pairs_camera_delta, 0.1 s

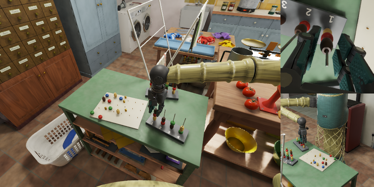R 84 89 739, 0 74 68, -84 -36 40, 33. Base. Head 0 43. Camera 681, 0 -74 -68

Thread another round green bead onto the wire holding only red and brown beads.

position x=+0 y=-5 z=-4 | base forward=+0 left=+0 turn_left=+0.0
